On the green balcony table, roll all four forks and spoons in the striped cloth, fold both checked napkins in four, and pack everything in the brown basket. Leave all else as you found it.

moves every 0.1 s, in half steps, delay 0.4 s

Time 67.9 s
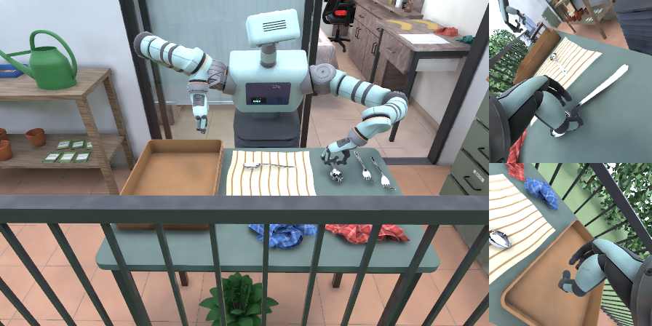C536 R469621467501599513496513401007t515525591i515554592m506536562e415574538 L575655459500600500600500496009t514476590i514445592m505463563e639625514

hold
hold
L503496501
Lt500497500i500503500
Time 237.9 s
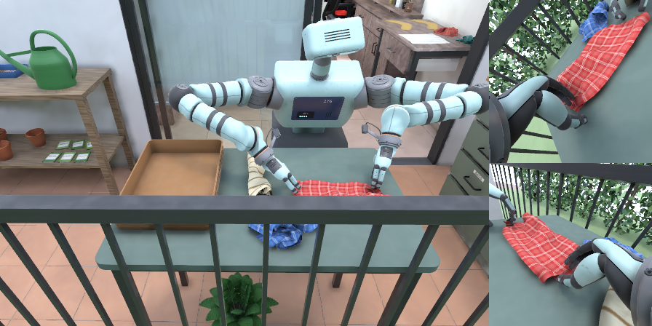C536 R538652435555583510530492405022t512522605i518556605m503557605e448605497 L601653437492600494535508593040t516489604i516431605m503443605e685604479

R495464503503514517500e512472493 L508464502503506498500
R493462504501514518500 L508462502503506498500
R493464504503512517500 L507464500503504498500
R497474502502508511500 L504476502
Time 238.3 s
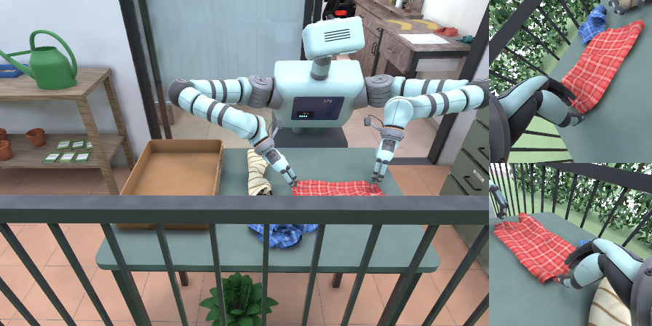C536 R535646435548587508523496403022t512522605i518557605m503557605e449600498 L602647438494600499537503593024t513479604i518442605m503443605e686600481

L501490502502502499500
hold
hold
L494510490494492501500
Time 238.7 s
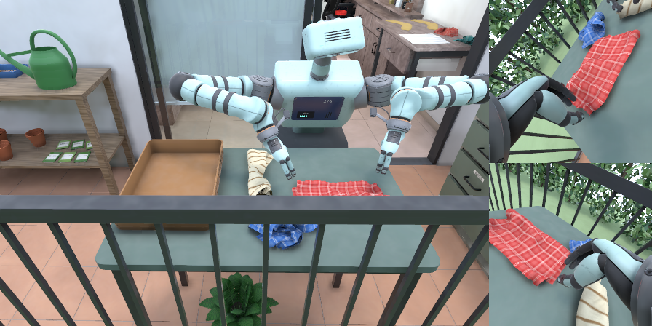C536 R534639436537593505513500401022t512522605i518557605m503557605e451595497 L603639438495600501541501591023t513479604i517443605m503444605e686597482

L489522476488482500500
L487524473488480500500e475508468
L486524476490480499500
L489522481488480500500
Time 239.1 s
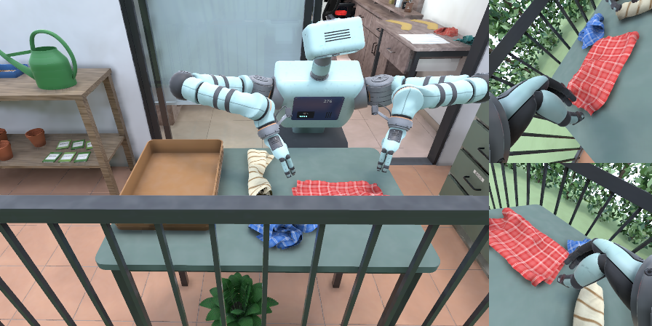C536 R534639435537593505513500401022t512522605i518557605m503557605e451595497 L603639438495600502542500591023t513479604i517443605m503444605e686597482

L492522486488480500500
L494520490488480500500
L497518490488482500500
L499518494493490500500
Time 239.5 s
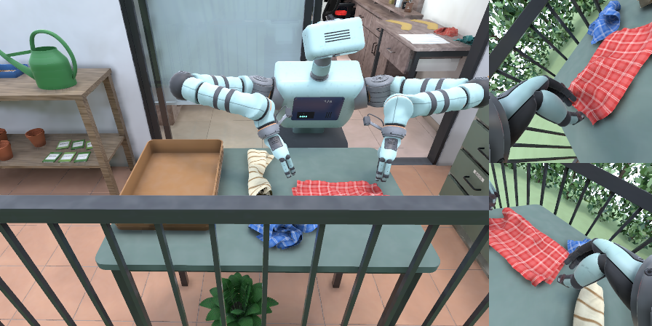C536 R534639435537593505513500401022t512522605i518557605m503557605e451595497 L600645431496600493526508596023t513479604i517443605m503444605e681600475

L499518498
L500518500
L500516500
L500512500
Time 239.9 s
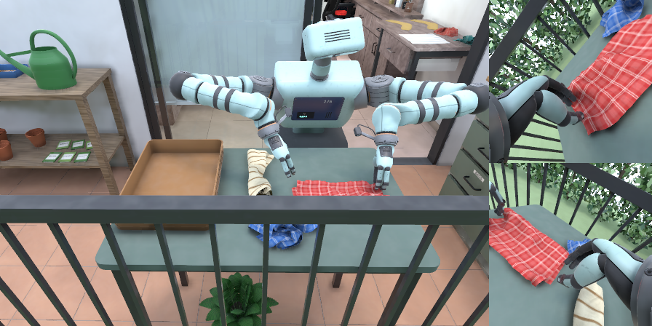C536 R534639436537593505513500401022t512522605i518557605m503557605e451595497 L599650428498599484513516598023t513479604i517443605m503444605e677602471

L500508500t499501500i500498500m500498500
L500502500
L501500497502500499500t500504500i500497500m500496500
Lt500505500
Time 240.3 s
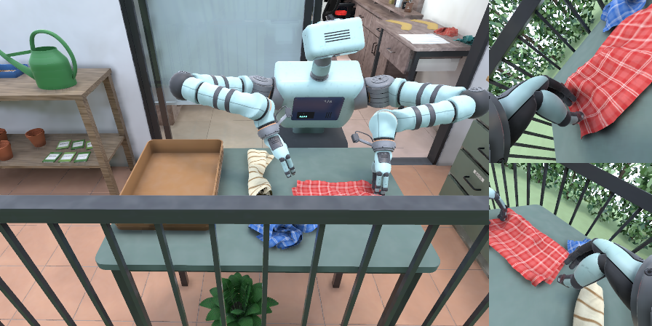C536 R534639436537593505513500401022t512522605i518557605m503557605e451595497 L599655428498599484513516598023t513479604i517443605m503444605e677605470

L501500497503500501500t500505500i500497500m500497500
L500500496t500506500i500497500m500497500
L500500496t500507500i500497500m500497500
L501500497502500499500t500507500i500497500m500497500
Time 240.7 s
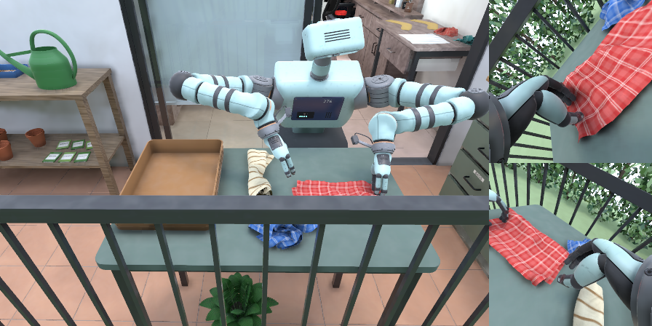C536 R534639436537593505513500401022t512522605i518557605m503557605e451595497 L599655427498599485513515598027t513480604i517441605m503441605e676605470

L501500497t500507500i500497500m500497500
L501500497t500508501i500497500m500497500
L501500497502500499500t500508501i500497500m500497500
L501500497t500509501i500496500m500496500
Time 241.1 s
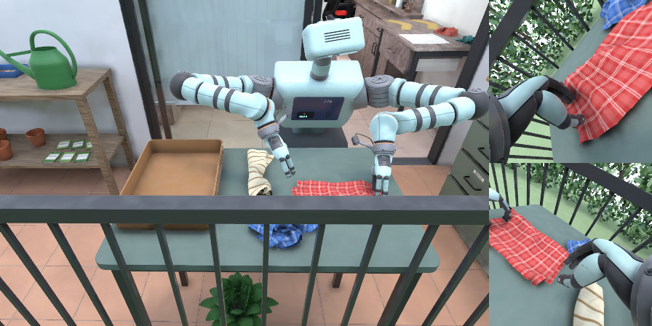C536 R534639436537593505513500401022t512522605i518557605m503557605e451595497 L599655426498599486513514598035t513484604i518437605m503437605e676605469

L501500497
L499500498501500502500t500509500i500496500m500496500
L499502498503500501500
L501502497t500508499i500496500m500496500
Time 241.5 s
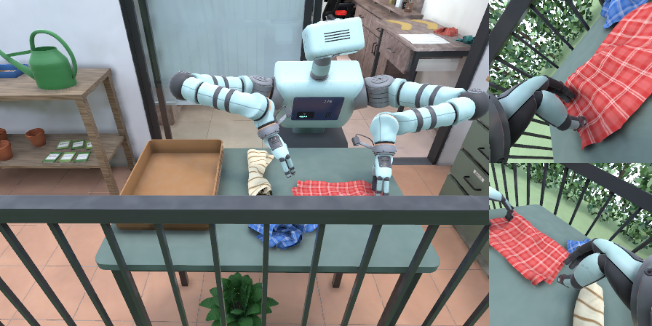C536 R534639436537593505513500401022t512522605i518557605m503557605e451595497 L599655425499599488513512598043t513489604i518434605m503434605e675605469

Lt500509499i500496500m500496500
L502502499500500500500i500496500
L501500497502500499500t500507499i500496500m500496500
L499500498i500497500
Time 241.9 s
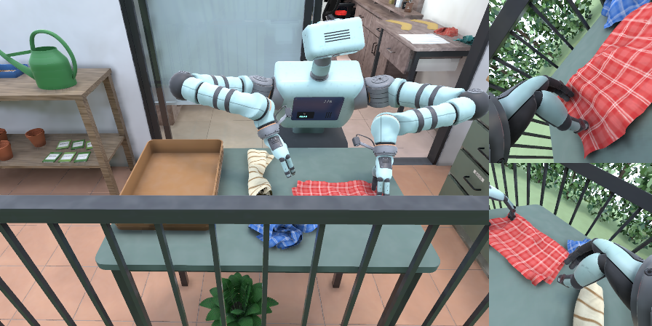C536 R534639436537593505513500401022t512522605i518557605m503557605e451595497 L599655424499599490512511599053t513495605i518430605m503429605e675605468

L499500498t500505499i500496500m500496500
L501500497500500500500m500497500
L501500497i500496500m500496500
L500500496501500502500t500503500i500497500m500496500
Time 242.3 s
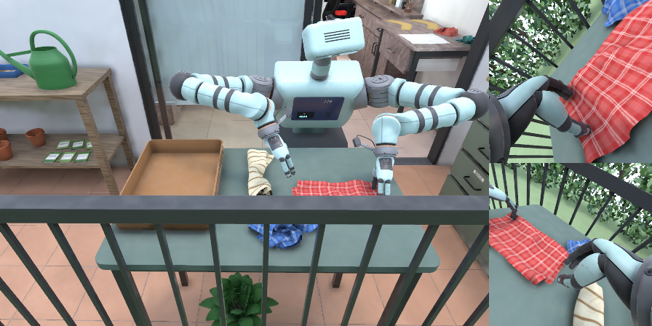C536 R534639436537593505513500401022t512522605i518557605m503557605e451595497 L599655423499600491512509599064t513502604i518426605m503426605e675605468

L500498496t500501501i500497500
L500498496502500499500t501502501i500497500m500497500
L500498496t501500501i500497500m500497500
L500498496t501501500i500496500m500496500
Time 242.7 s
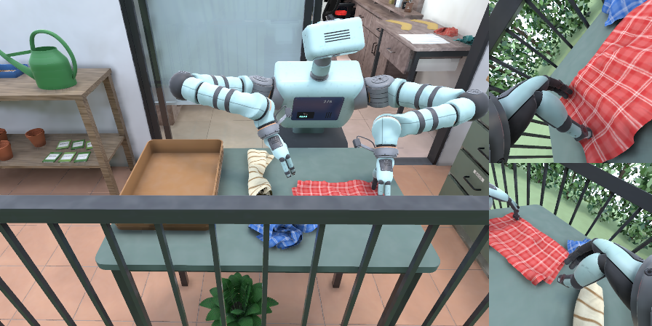C536 R534639436537593505513500401022t512522605i518557605m503557605e451595497 L598656422499600491512509599073t512506603i518421605m503421605e674605468

L501500497m500496500
L499500498500500500500t501502499i500497499m500496500
hold
L500498500t501500500i500498500
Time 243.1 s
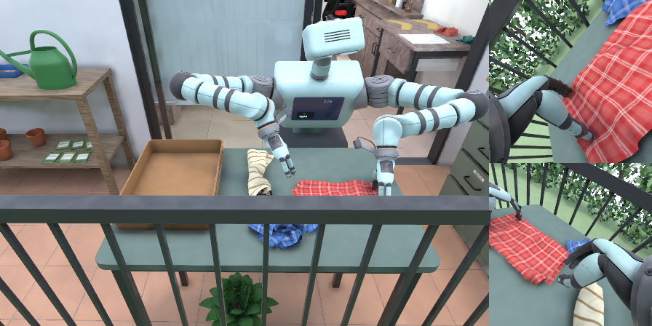C536 R534639436537593505513500401022t512522605i518557605m503557605e451595497 L598656420499600493512507599080t513509604i518417605m503417605e673605467

L501498502500500500500t501499500
Lt500497500
Lt500496501
Lt500496501
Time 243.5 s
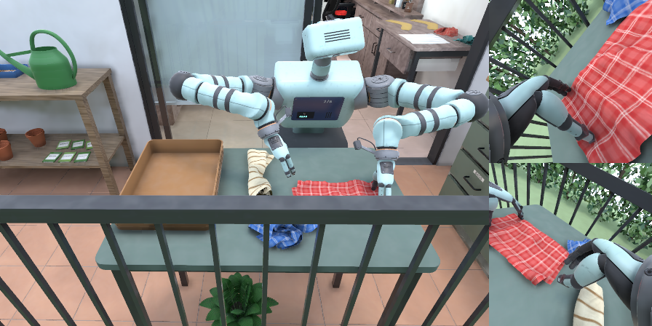C536 R534639436537593505513500401022t512522605i518557605m503557605e451595497 L598656420499600493512507599081t513512603i518414605m503413605e673605467

Lt500496501
Lt501495501
Lt501495501
hold
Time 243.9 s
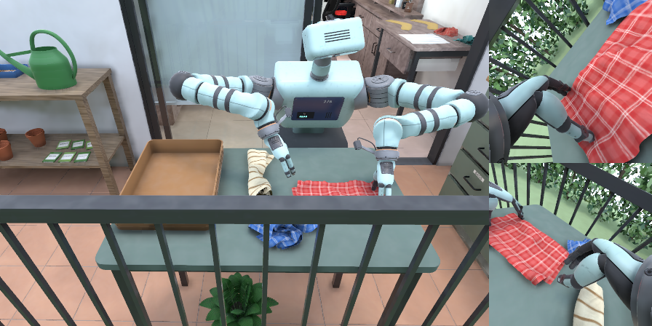C536 R534639436537593505513500401022t512522605i518557605m503557605e451595497 L598656420499600494512506599081t513510603i518412605m503413605e673605467

Lt501496501
Lt500497500
Lt500498500
hold
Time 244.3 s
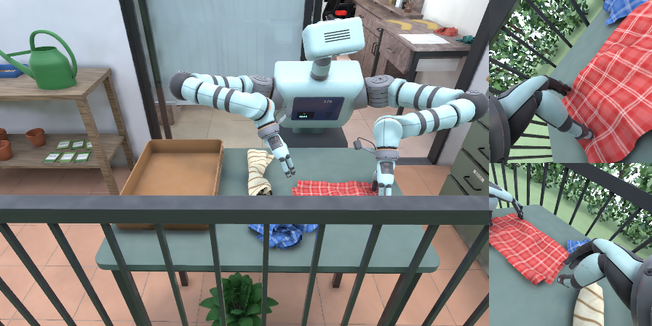C536 R534639436537593505513500401022t512522605i518557605m503557605e451595497 L598656420499600494512506599080t513505603i518412605m503413605e673605467

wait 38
R509506495499496505500t500498500i500502500m500502500 L503496501503502501500
R516514488495494512500 L503494501507502500500
R517516486495494515500t500497500i500503500m500503500 L502494499509500499500t500501500
R515516487495494515500 L503494501508500498500t500504500
R515516489495492515500t500496500i500504500m500504500 L503494501506500499500
R514514492495492515500t500498500i500502500m500502500 L501492502507500500500
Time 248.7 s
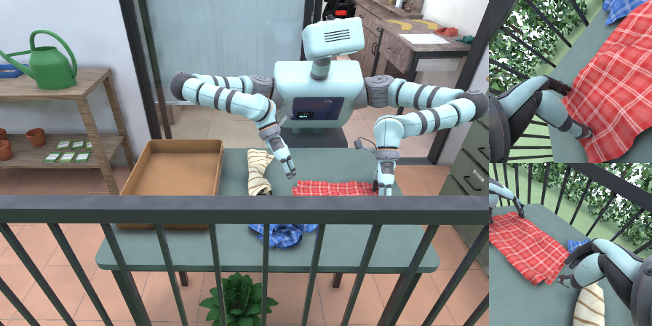C536 R535641434533594505515500401025t512521605i518558605m503558605e453595493 L598656420499600497513503599079t513504604i518412605m503413605e673605467

R514514492496494514500t500496500i500504500m500504500 L501494502509500499500t500501500
R512514493496494514500t501498500i500502500m500502500 L501496502508500498500
R509516495495494515500t501495500i500504500m500504500 L501498502504500500500
R507514496495494515500t500498500i500502500m500501500
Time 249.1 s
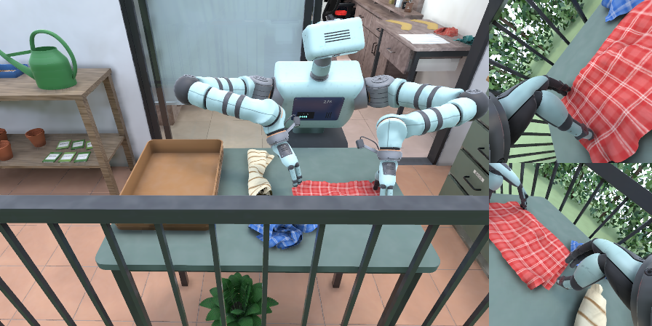C536 R538645431521598503521498402032t512518605i518561605m503562605e457595487 L599655420500600503513497599081t513508604i518412605m503413605e673604467

R508514498495494515500t500495500i500504500m500504500 L501496502
R504514500496494514500
R503514501498496508500
R501514502
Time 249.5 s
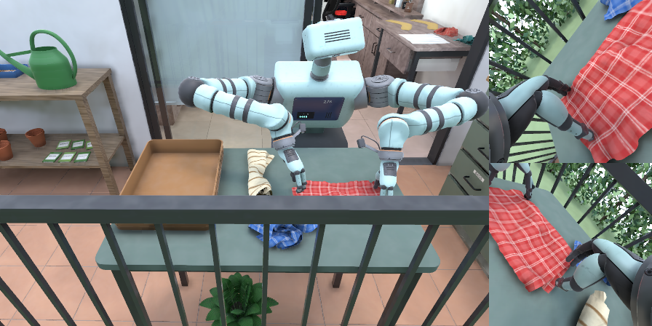C536 R540649429511599500526498403039t513514605i518565605m503565605e461595483 L599655420501600507513493599081t513509604i518412605m503413605e672604467

R499514503
R499514503
R501514502
R501512502
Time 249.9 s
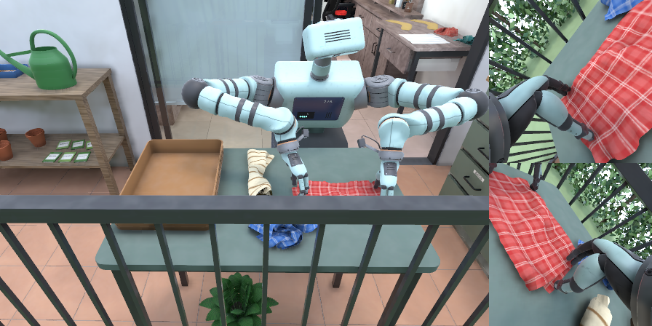C536 R540652429504600499529498404044t513511605i518568605m503568605e463595481 L599655420501600507513493599081t513509604i518412605m503413605e672604467

hold
R499502503
hold
hold
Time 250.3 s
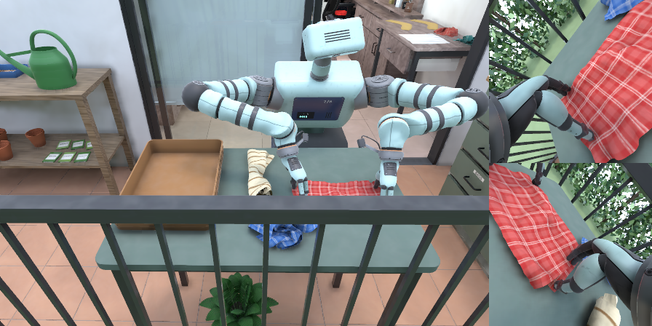C536 R540656429504600498529497404045t512510605i518568605m503568605e463597480 L599655420501600507513493599081t513509604i518412605m503413605e672604467

R499504503498500508500
R501504502496500516500
R502506503495502519500
R501506502495502519500t500498500i500502500m500502500
R498506501498502513500
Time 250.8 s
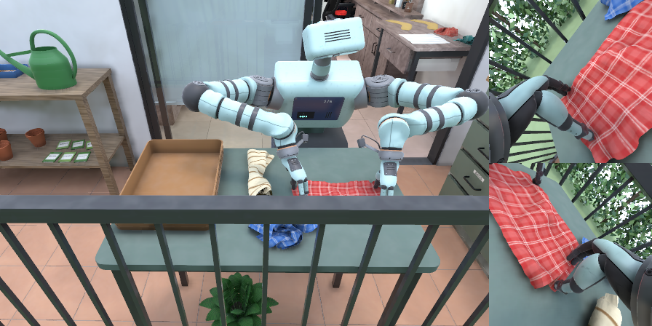C536 R540656429503600498529498404045t513511605i518568605m503568605e464597479 L599655420501600507513493599081t513509604i518412605m503413605e672604467

R498506501499504505500t500497500i500503500m500502500
R497506499498504501500t500496500i500504500m500502500
R496506498500504500500t500496500
R496506498500506500500t500494500i500506500m500503500
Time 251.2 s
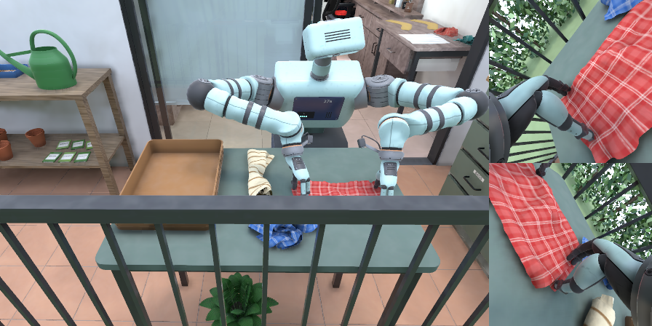C536 R541656429490599496528499404045t513511604i518568605m503569605e469594476 L599655420500600507513493599081t513509604i518412605m503413605e672604467

R496506498500506500500m500502500
R496506498500504500500t500493500i500507500m500503500
R496506498500504500500
R495506496500506500500t500493500i500507500m500503500
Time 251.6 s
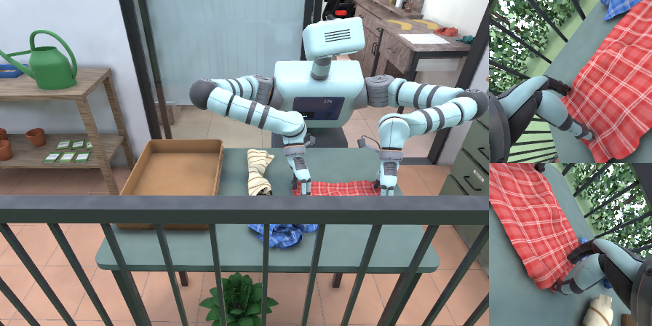C536 R540656428489599496525499403050t513508604i518570605m503571605e470594475 L599655420501600507513493599081t513509604i518412605m503413605e672604467

R496506498500506500500t501493500
R496506498500504500500t501493500i500506500m500503500
R496506498500504500500t501493499i500505500m500504500
R497506499500504500500t501494499
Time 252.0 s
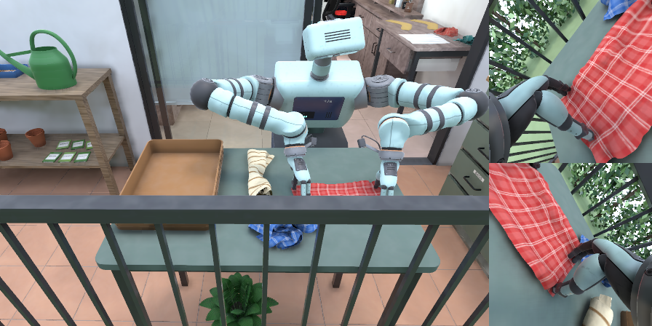C536 R540656427489599496522499402059t512504604i518576605m503574605e471594475 L599655420500600507513493599081t513509604i518412605m503413605e672604467

R497504502500504500500i501502500m500503500
Ri501501500
R499504503500502500500t500504501i500498500m500498500
Rt500513501i500493501m500495500
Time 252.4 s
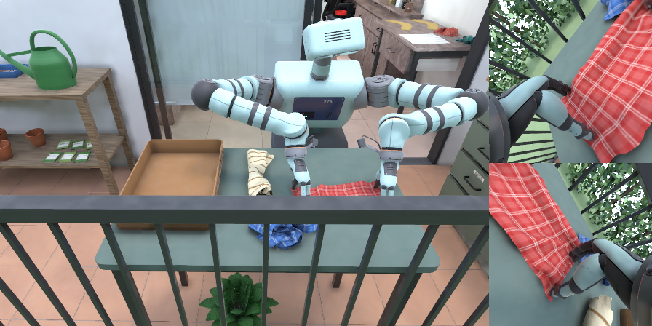C536 R540656426489599497519499402068t512499604i517581605m503577605e472594474 L599655420500600507513493599081t513509604i518412605m503413605e672604467

Rt501521501i500488501m500493500
R497504502t502522500i500487501m500493500
Rt502515500i500491501
Rt501507499i500494500m500496500
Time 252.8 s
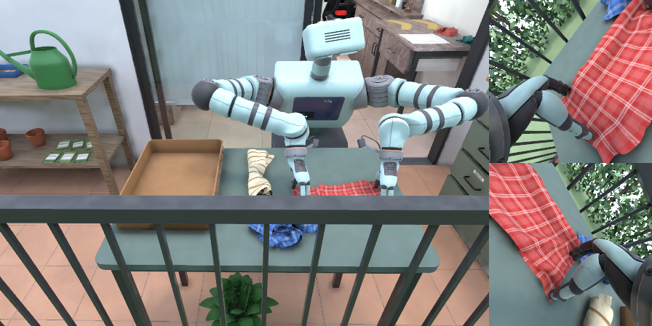C536 R540657426489599496517498401071t512497604i518582605m503579605e472594474 L599655420501600507513493599081t513509604i518412605m503413605e672604467

Ri500495499m500495500
Rt501500500
Rt501499500m500497500 L498496501
R498498504502500499500m500497500 L499486503
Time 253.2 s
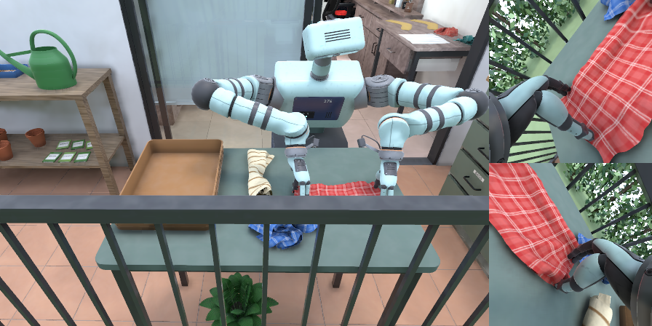C536 R540656426489599497517499401045t512515605i518573606m503572605e472594474 L599655420501600507513493599081t513509604i518412605m503413605e672604467

R498490504503500498500 L499476503
R499482505502500496500 L499472503
R499474505i500499500m500499500 L499472503
R498470504501500497500t500496500i501500500m500503500 L499476503
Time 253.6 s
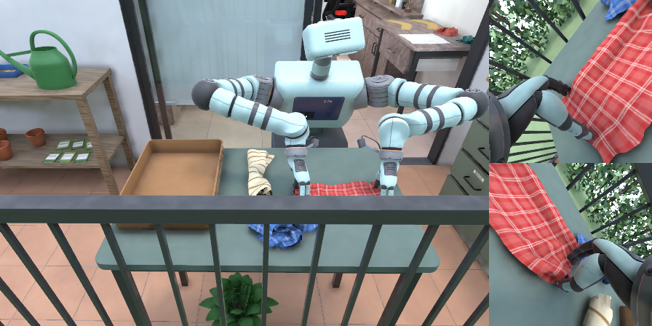C536 R540656426489599497517499401041t512515604i517570605m503567605e472594474 L599655420501600507513493599081t513509604i518412605m503413605e672603467

R495470503501502495500t500495500i500501500m500504500 L499478503500504500500t500497501i500503501m500503500
R486468499502504492500t500490500i500506500m500509500 L494480501498516501500t500493502i500504501m500502500
R476462495501506490500t500497500i500501500m500502500 L487480501496528500500t500495501i500503501
R460456491501508490500t500497500i500502500m500503500 L477480504496534500500t500496500i500504500m500505500
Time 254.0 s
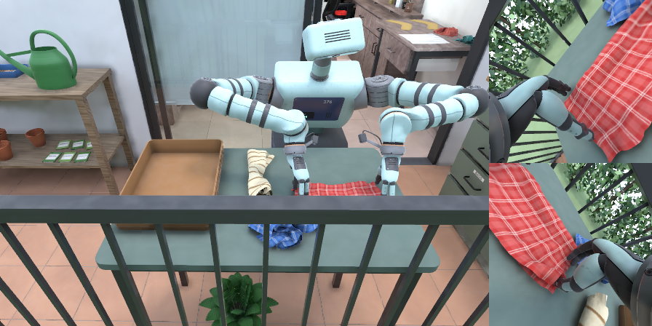C536 R540652427491600498517500401040t513514604i517568605m503565605e470592476 L599649420500600507513493599081t513509604i518412605m503413605e672601467

R446452487501508490500t500503500i500497500m500497500 L468480505497536502500t500498500i500501500m500502500
R437452483501508490500t500507500i500497500m500498500 L459482505498536501500t500488501i500508501m500505500
R433456483501508490500t500503500i500498500 L453484506498536501500t499497499i500502499m500504500
R437462483501508490500t500502500i500499500 L449484504497536502500t499498499i500507499m500505500
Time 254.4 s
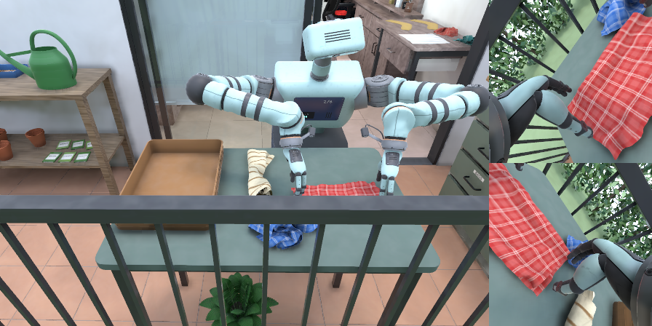C536 R536645426497600500513500401051t513507604i518571605m503571605e465591482 L597645420501600505528495596075t513503605i518416606m503415605e673601468

R443468485499508491500t500510499i500493499m500496499 L449486504497536502500t500500499i500502499m500505500
R451476487500508493500t500502500i500498500m500498500e485498522 L452490505497536502500t500496500i500504500m500505500e473512481
R458484487500508493500t500502500i500496500m500495500 L455494505498536504500t500495500i500505500m500505500e474514483
R461486488499508494500t500503500i500497500m500498500 L456496504498536504500t500495500m500505500
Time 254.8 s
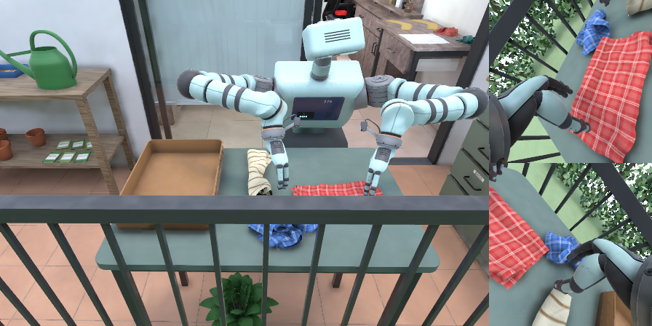C536 R522635422506600501507500400045t513512604i518569605m503569605e457590491 L587642420502600503553497584063t513497605i518422606m503420605e668603464

R462486490499508494500t501512498i500492499m500496499 L456496504498536501500t500495500i500504500m500505500
R463488489500508493500t500501500i500498500m500497500 L459498505500536500500t500495500i500505500m500505500
R465488488500508493500t500505499i500496500m500497500 L459498505500536500500t500496500i500505500m500505500
R465490488499508494500t499495501i500501501m500499501 L458500503498536501500t500496500i500505500m500505500
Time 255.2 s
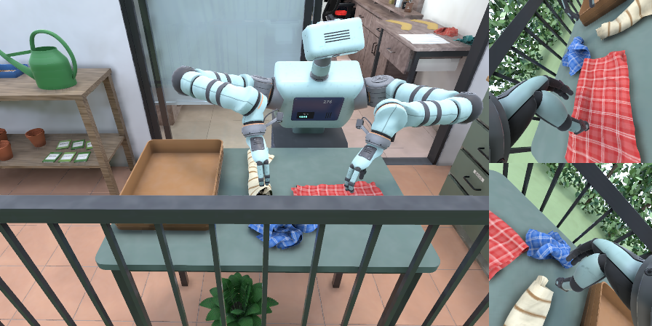C536 R511631418512599500501500400037t513515604i518565605m503566605e453590496 L576640421500600500575500566054t513494604i518428605m503426605e662605461

R466490489499508494500t500501500i500499500 L456500504498538501500t500496500i500505500m500505500
R469492490499506494500t500508499i500495499m500497500 L456500504500538500500t500496500i500505500m500505500
R471492489498506492500t500499500i500499500m500499500 L456500504501536502500t500496500i500505500m500505500
R472494488499508491500t500504499i500497499m500498499 L456502504499536503500t500496500i500505500m500505500
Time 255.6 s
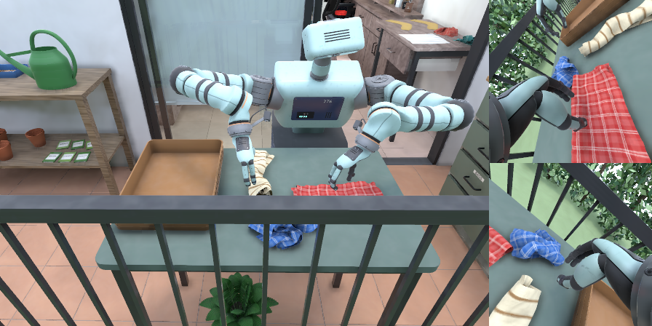C536 R503629415517598499495500400027t513521604i518559605m504562605e451592499 L567640421501600500590499543043t513489604i518433605m503432605e654609456

R476496491500508493500t500496501i500502501m500498500 L459502505498534501500t500496500i500503500
R486496496t500497501 L475500505500520500500i500503500m500501500
R498496501 L493498504500506500500t501489498i500508498m500504499
L504496502t500499500i501500500m500501500
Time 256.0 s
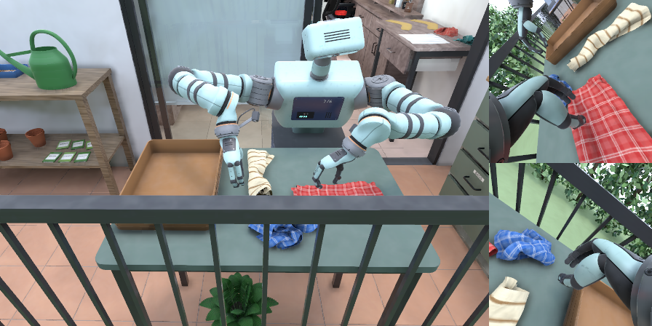C536 R496628412523597498490500401023t513523604i518557605m504561605e449593501 L556641422500600500599500515033t513484604i518439605m503438605e643613453

Li500498500
Lt499503501
hold
L493506504
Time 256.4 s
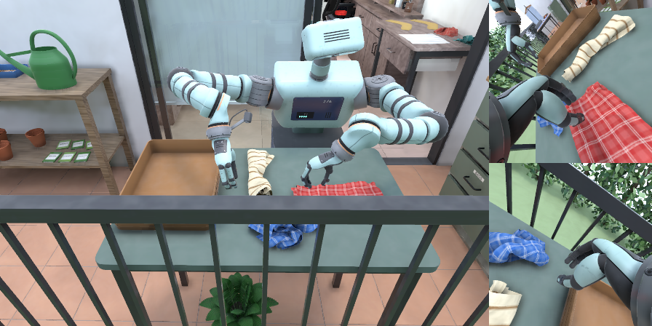C536 R493628411526597497487501401026t513521604i518559606m504559605e449593501 L552642422500600500600500502021t513477604i518445605m503442605e638614452

L479520508500502500500
R501496502 L469528511
L471528510499502503500
L477526509
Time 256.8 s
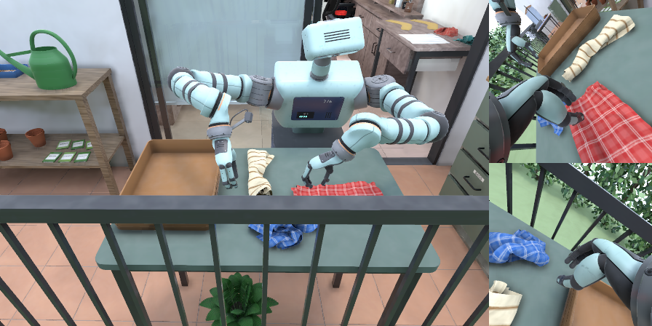C536 R493628411525597497487501401026t513520605i518559606m504559605e449593501 L551642422500600500600500502025t512480605i518442605m503442605e638614452

L483522507498502501500
L492518507
L498516504
L499514503
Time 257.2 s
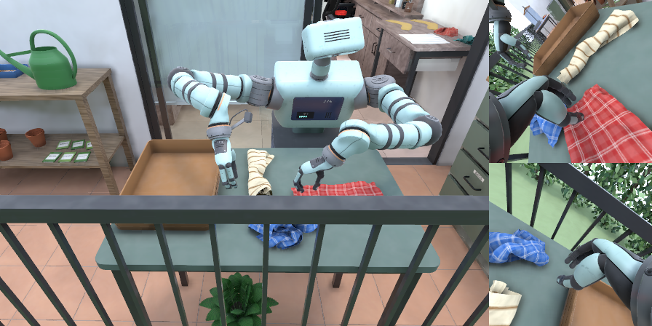C536 R493628411525597497487501401026t513520605i518559606m504559605e449593501 L545648424499600500600501501025t512480605i518442605m503442605e633619452

L501512502
L504512502
L502510503
L501506502
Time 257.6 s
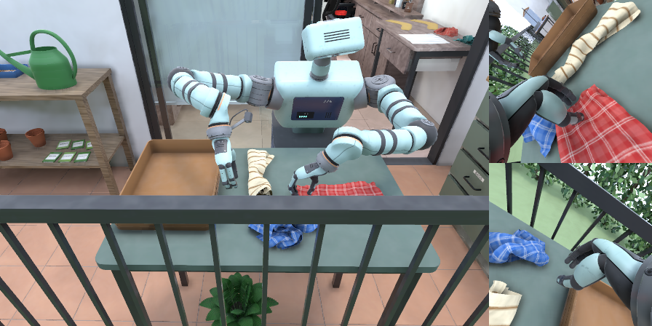C536 R493628411525597497487500401026t513520605i518559606m504559605e449593501 L543653424499600499600501500025t512480605i518442605m503442605e632621452

L501504502
hold
L503504501
Lt501500500m500499500
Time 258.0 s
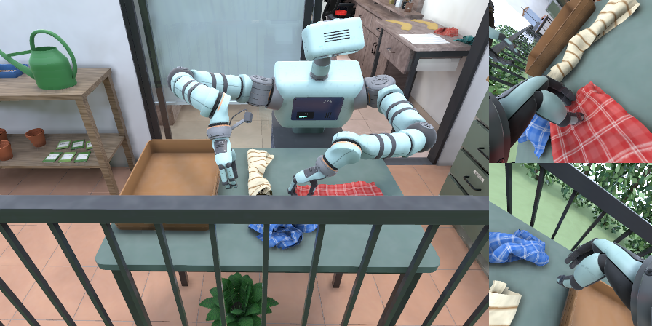C536 R493628411525597497487501401026t513520605i518559606m504559605e449593501 L543656424499600499600501500025t512480605i518442605m503442605e632623452

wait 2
Lt500497499i500501500m500501500
Lt501489498i500506499m500503500
Lt502481494i500511497m500506498
Lt502477493i499514496m500507498
Lt502479491i499514495m500508498
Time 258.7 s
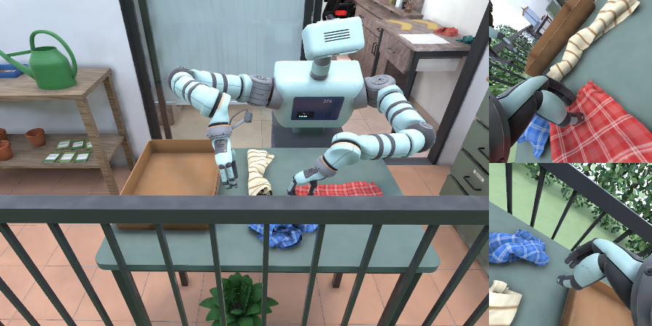C536 R493628411525597497487501401026t513520605i518559606m504559605e449593501 L543656424500600499600500500025t513480604i518442605m503442605e632623452

Lt501488495i500508497
Lt501493497i500507498m500502500
Lt501494498m500501500
Lt500496499i500506499m500501501
